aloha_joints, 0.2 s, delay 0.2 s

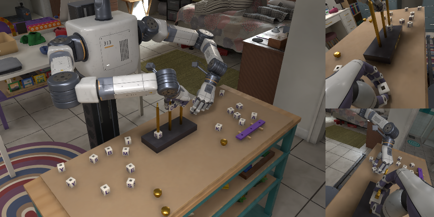R joints 90 27 -88 84 129 -72 -32, 482 -1 965, -40 1 -92, -1 100 1, 19, tips 16 29 124, 24 63 125, 7 62 125, -10 43 56, -22 41 51. L joints 41 67 -53 112 102 -56 -13, 425 202 833, -32 -26 -91, -63 78 0, 19, tips 15 -29 124, 24 -64 125, 6 -63 125, -10 -40 65, -21 -39 58. Torso joints 630. Base. Camera 1189 -668 1564, -63 56 -53, 67 74 -1
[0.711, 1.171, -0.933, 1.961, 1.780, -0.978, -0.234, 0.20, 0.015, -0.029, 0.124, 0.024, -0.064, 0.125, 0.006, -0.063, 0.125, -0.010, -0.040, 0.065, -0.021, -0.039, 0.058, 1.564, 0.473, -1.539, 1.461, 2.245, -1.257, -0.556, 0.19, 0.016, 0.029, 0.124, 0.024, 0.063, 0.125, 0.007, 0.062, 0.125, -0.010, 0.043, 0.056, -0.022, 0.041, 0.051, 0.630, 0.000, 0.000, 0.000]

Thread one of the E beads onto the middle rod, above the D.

[0.735, 1.176, -0.921, 1.974, 1.788, -1.001, -0.210, 0.04, 0.017, -0.051, 0.118, 0.023, -0.054, 0.122, 0.005, -0.053, 0.121, -0.010, -0.040, 0.061, -0.020, -0.040, 0.055, 1.452, 0.464, -1.597, 1.439, 2.190, -1.169, -0.644, 0.04, 0.018, 0.048, 0.118, 0.023, 0.053, 0.122, 0.006, 0.052, 0.121, -0.010, 0.043, 0.056, -0.021, 0.041, 0.052, 0.628, 0.000, 0.000, 0.000]
